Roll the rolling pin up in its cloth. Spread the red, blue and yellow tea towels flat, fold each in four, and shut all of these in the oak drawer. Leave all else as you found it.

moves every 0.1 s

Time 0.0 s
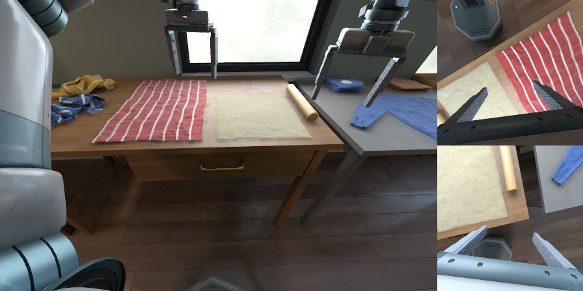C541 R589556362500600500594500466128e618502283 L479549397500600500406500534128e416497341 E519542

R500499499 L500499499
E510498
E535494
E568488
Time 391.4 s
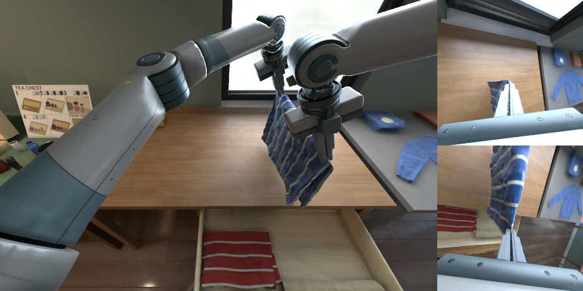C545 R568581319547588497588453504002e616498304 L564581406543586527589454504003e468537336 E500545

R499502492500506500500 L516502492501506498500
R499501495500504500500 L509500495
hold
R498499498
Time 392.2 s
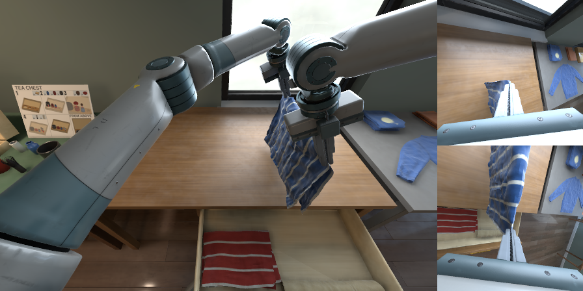C545 R568582317547588494588453499002e616498305 L569582405546585525588453499003e471539335 E500545

hold
L497498498
hold
hold
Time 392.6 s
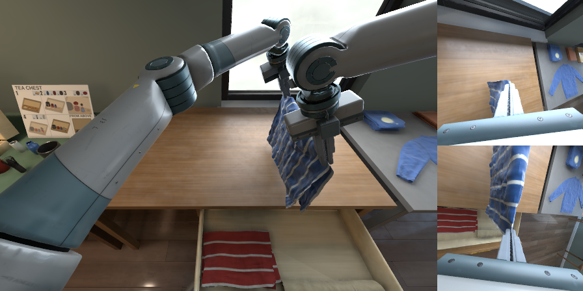C545 R568582317547588494588453499002e616498305 L569582404546585526588453499003e471539336 E500545

hold
hold
hold
hold
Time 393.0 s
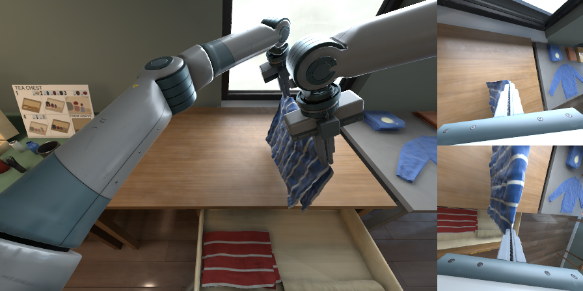C545 R568582317547588494588453499002e616498305 L569582404546585525588453499003e471539336 E500545

hold
hold
hold
hold
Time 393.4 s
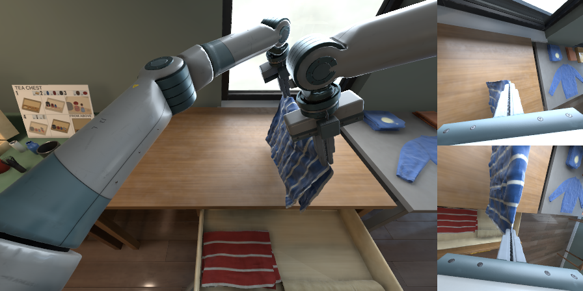C545 R568582317547588494588453499002e616498305 L569582404546585525588453499003e471539336 E500545

hold
hold
hold
hold
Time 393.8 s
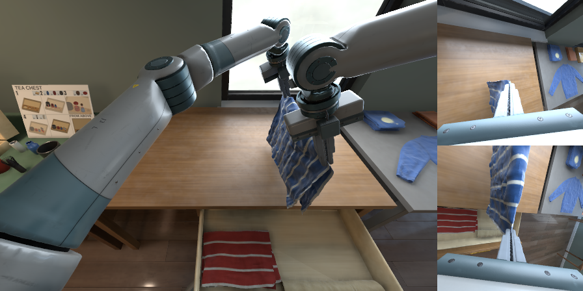C545 R568582317547588494588453499002e616498305 L569582404546585525588453499003e471539336 E500545

hold
hold
hold
R497505497 L496505496
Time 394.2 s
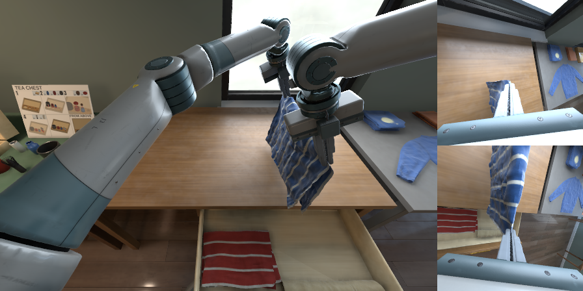C545 R568582317547588494588453499002e616498305 L569582404546585525588453499003e471539336 E500545

R493512495 L493511494e490505504
R484517494 L483517494
R473518495 L474518494499501500500
R462515496501499500500 L462516496498501500500
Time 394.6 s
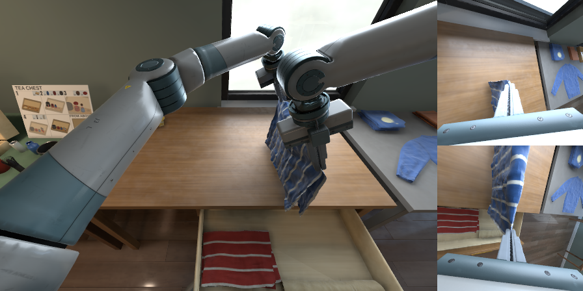C545 R564587316547588495588453499002e611499309 L564587403546585526588453499003e463541338 E500545

R454513498 L454513497497502500500
R451514498 L451513498497502500500
R452518499501500501500 L452517498497502500500
R455524499 L456523499497502501500e462516503
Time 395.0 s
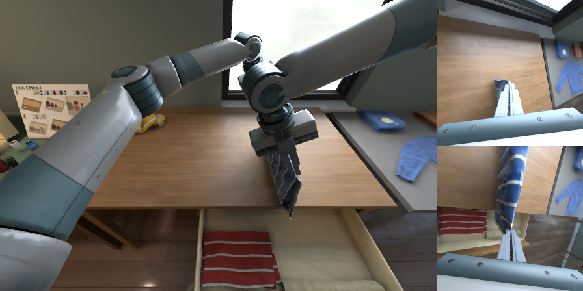C545 R548592316547588496588453499002e594500319 L549592403546586522588453499003e447546341 E500545

R459529500502500501500 L459529500497502501500
R462534500502499501500 L462534500497501501500
R465537500e457522521 L464537500497501501500
R466538500 L466538499497501501500
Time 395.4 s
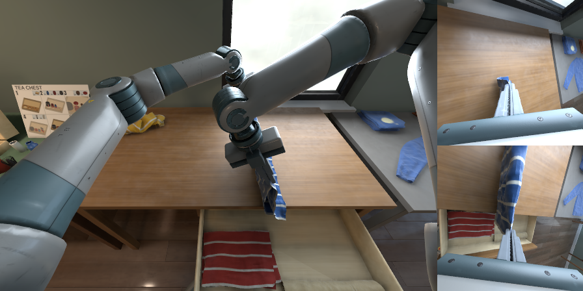C545 R535604316547588497588453499002e578506328 L536604403546587518589454499003e436553342 E500545

R467538500501500501500 L467538500497502501500
R467539500501500502500 L467538500
R467539500502499502500 L467538500497502500500e479523496
R466538500 L466537500497501500500e480522496
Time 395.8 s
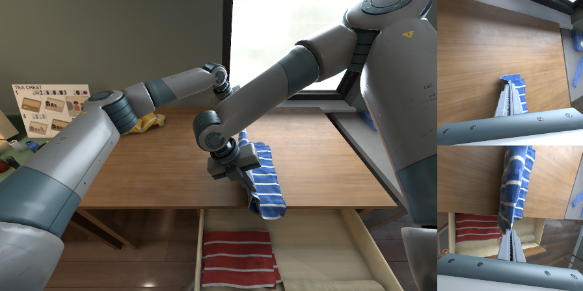C545 R524617317546589498589454499002e564515334 L525617404546588515589454499003e427561341 E500545

R465536500 L465537500497502501500e482522495
R464536500 L464536500497502501500e482522494
R464535500 L464536500497502500500e483522494
R464535500 L464535500497502500500
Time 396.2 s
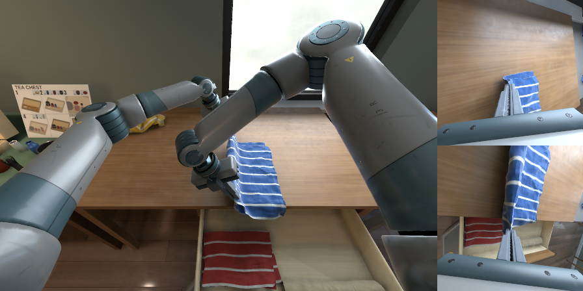C545 R512630317546589499589454499002e550526337 L512630405545589510589455499003e420568339 E500545

R464535500501500501500 L464535500496502500500
R464535500502499501500 L464534500
R464535501 L465534500497501500500
R466533500 L467533500497502500500
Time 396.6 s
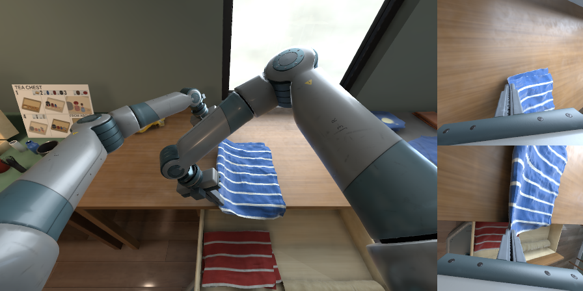C545 R499643318546589500589454499002e537537337 L500643405546589506589454499003e414575336 E500545

R470530500e474534497 L469529500497502500500
R476524500e483536498 L476523500
R482517500e490532499 L482517499498501501500
R490509500 L490510499
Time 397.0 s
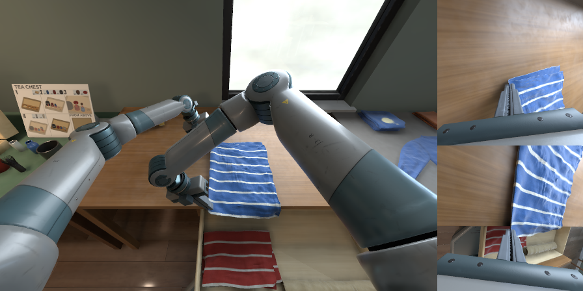C545 R490652318546589501589454499002e530548336 L491652406546589502589454499003e412580334 E500545

hold
R500501499
L500499499
hold
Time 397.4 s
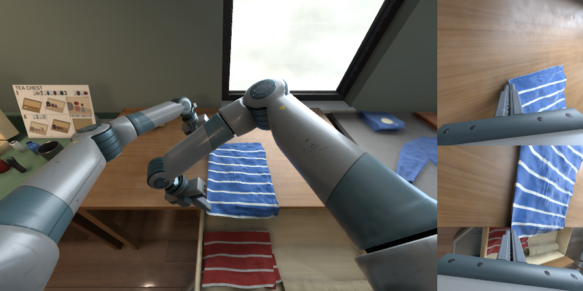C545 R489654319545589501589455499002e529551336 L489654406545589501589455499003e412581334 E500545

hold
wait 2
R502499499 L503498499
hold
hold
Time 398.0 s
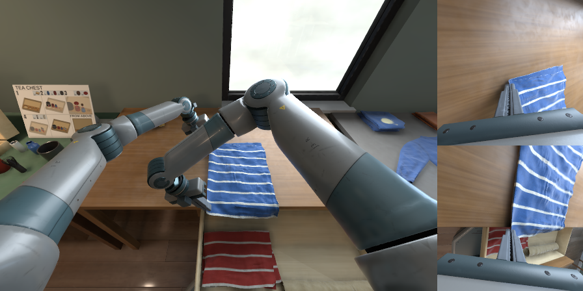C545 R489654318545589501589455499002e529551336 L490654406545589501589455499003e412581334 E500545

hold
L501499499
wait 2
R501500500500500500517 L501499499500500500517
hold
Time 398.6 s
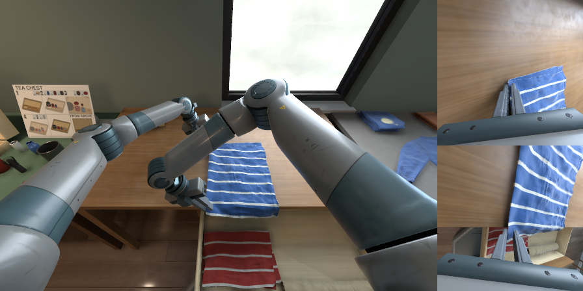C545 R489654319545589501589455499019e529551336 L490654406545589501589455499019e413581335 E500545

hold
R501499499
hold
hold
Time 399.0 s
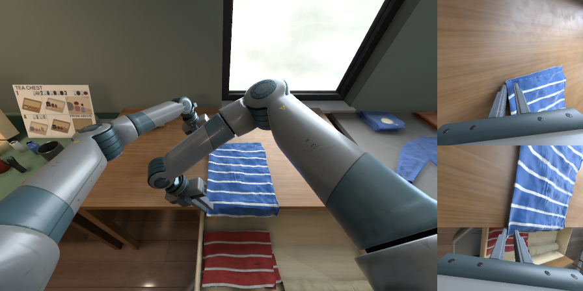C545 R489654319545589501589455499019e529551336 L490654406546589501589454499020e413581335 E500545

R494494499 L495493498
R488487499 L489487498
R484478499500499501500 L479477499500497501500
R485470501500498503500 L472470498499494502500
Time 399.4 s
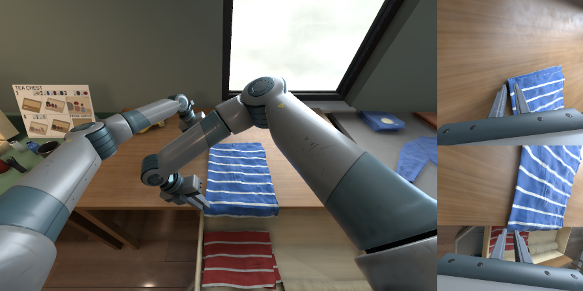C545 R485649319545589501589455500019e527549336 L485649406545589502589455500020e409580334 E500545

R491464505500496507500 L467465497499489505500e470476496
R499462511499494509500 L465464494498486507500e469472495
R504462517498493511500 L465464491498483508500e469469495
R507465522498493511500 L466467489497482508500
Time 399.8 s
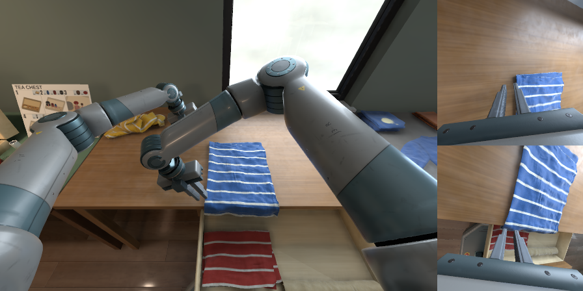C545 R484636323535594503593465507019e535540337 L473636405537593508591462517020e397570332 E500545

R507471524498492510500 L467473488497481507500
R507476525499490508500 L468478488498481506500
R507481526500486504500e523486501 L470483489499481503500
R507483527501483501500 L472485489500481501500
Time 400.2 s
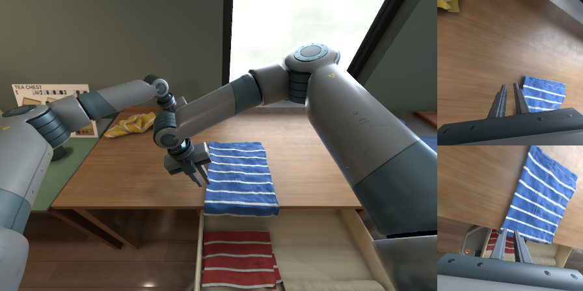C545 R486628332526596506594473520019e547534338 L462629401529595514587468538020e387562328 E500545

R507485528501480499500 L473487488500481499500
R507487530501480498500 L474488487501481499500
R507488532502480498500 L475489487501481499500
R507489533502480498500 L476489487501481499500
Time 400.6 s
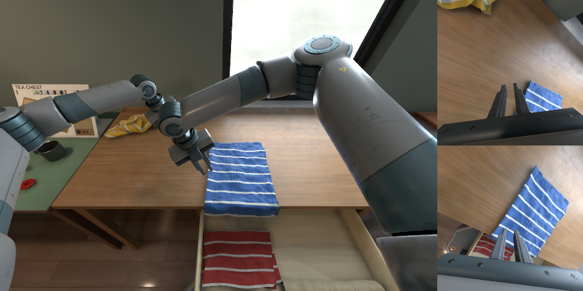C545 R488624343526596513586471541019e551530338 L453626397526594521575466557020e377560322 E500545

R507489535502480498500 L477490487501481499500
R507490536502480498500 L477491486501481498500
R506492538502479498500e509497500 L478493485501481498500
R506493539502480498500e508498500 L479494484501481499500
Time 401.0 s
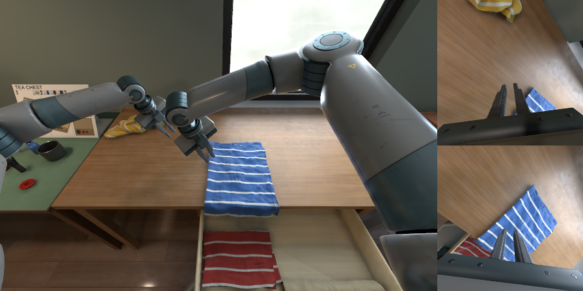C545 R490621356524595521573468560019e554529338 L444623393523593528559464572020e368559316 E500545

R505494539501480498500e508499500 L481495484501481499500
R505495538501482498500e508501500 L483496485501482499500
R504496533501484499500 L486497487500485499500
R503498525502488499500 L491498490500489499500e494498494
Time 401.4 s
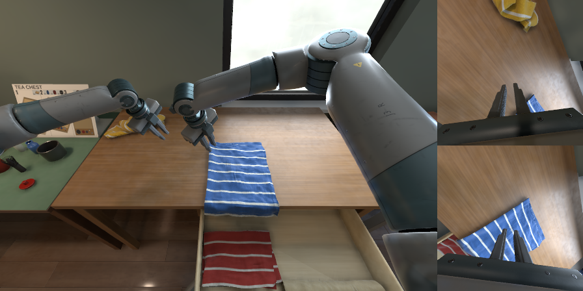C545 R492619369521594526558467574019e557528338 L438622388518593533543462582020e362558311 E500545

R503499515 L495498494e497498497
R502499506501497500500 Le500498500
hold
hold
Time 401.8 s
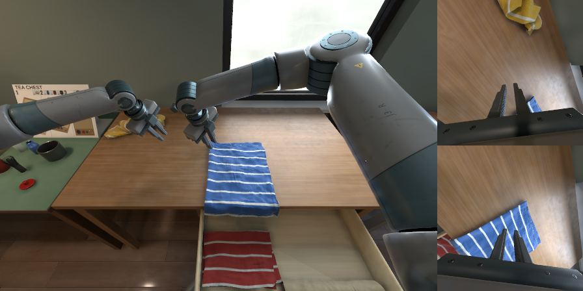C545 R492619372520594528555466576019e558528338 L437622387517593534540462583020e361558309 E500545

hold
hold
B496497500
B489491500
B481485500
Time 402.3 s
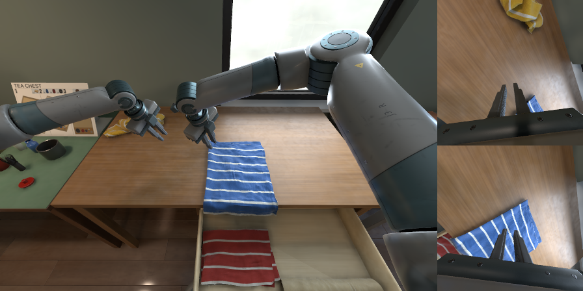C545 R493620371520594527555466576019e559528337 L438623387517593533540463584020e362557309 E500545

B473479500
B466473500
B460468500
B456465500
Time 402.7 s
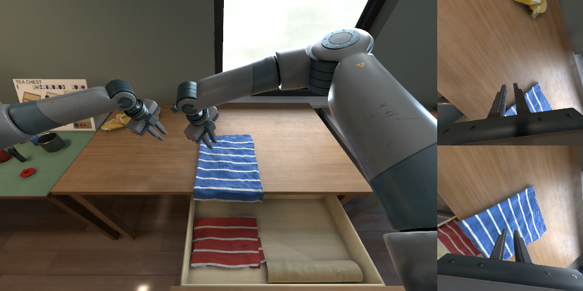C545 R493619371520594528555466576019e557528340 L438622387517593534540462583020e360557312 E500545

B452462500
B449459500
B447458500
B447458500
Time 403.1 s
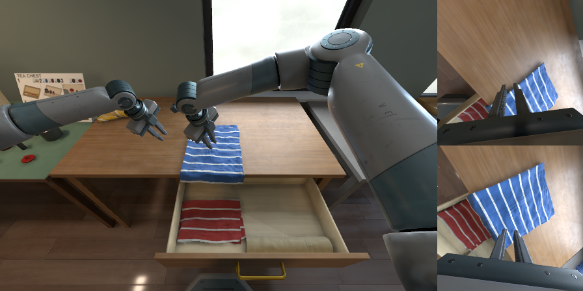C545 R492619371520594528555466576019e556528341 L437622387517593534540462583020e359558312 E500545

B448459500
B450460500
B453463500
B458466500
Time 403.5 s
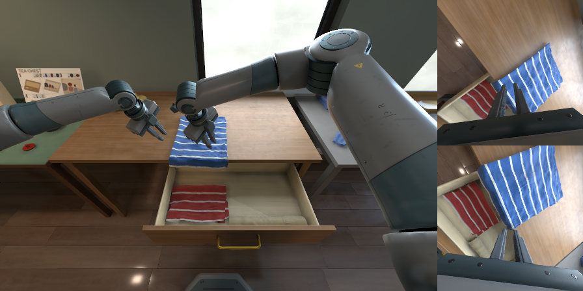C545 R492619372520594528555466576019e556529341 L437622388517593534540462583020e359558312 E500545

B463470500
R500500500 B469475500
B476481500
B483487500
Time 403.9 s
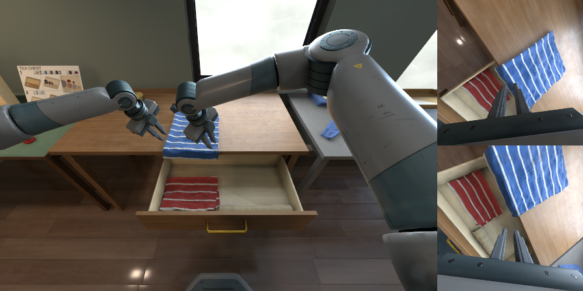C545 R492619372520594528555466576019e556529340 L437622388517593534540462583020e360558311 E500545

B491493500
hold
hold
hold
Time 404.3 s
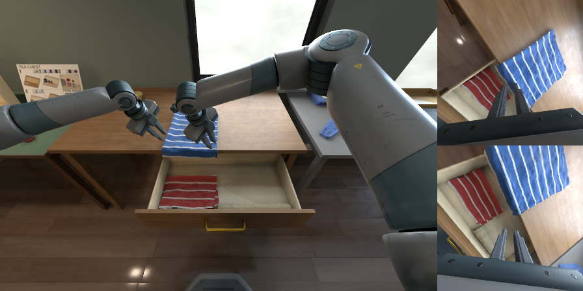C545 R492620372520594528555466576019e558529338 L437623388517593534540462583020e361558309 E500545

hold
hold
hold
hold
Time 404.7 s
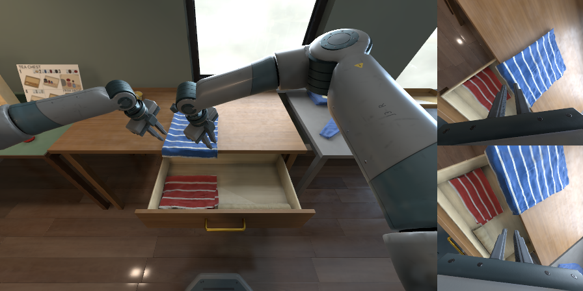C545 R492619372520594528555466576019e558528338 L437622387517593534540462583020e361558310 E500545

hold
R500501500502498499540 L500501498502499499540
R500502500505496498540 L500502496505497499540
R499506501509493496540 L499505494509495498540
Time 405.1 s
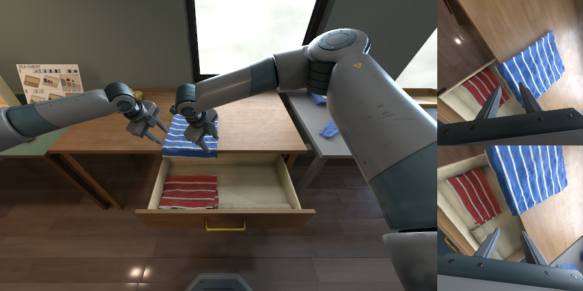C545 R492620372521593531552462576067e557528338 L437623387517591537538459583059e360558308 E500545

R499509502512491495514 L498508492511493497523
R499513504514489494500 L497511492513492496500
R498515505515488494500 L497514493514491496500
R498518504515487494500 L498516494515491496500
